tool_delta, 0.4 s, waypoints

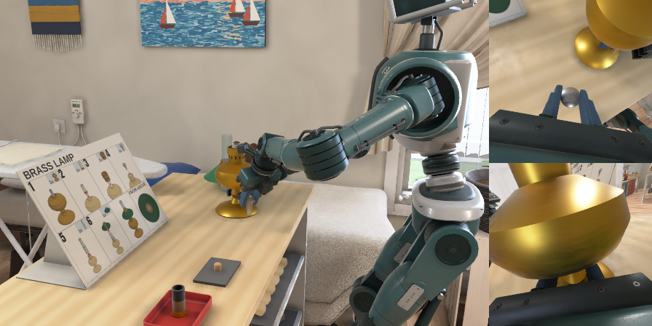R -29 508 1433, -69 17 -70, -71 0 70, 38. L 12 471 1272, -28 86 42, 83 0 55, 30. Base. Camera 566, 0 27 96, 100 0 0

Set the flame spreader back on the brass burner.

R500500500500500500490 L606513384500500500495 B500500500
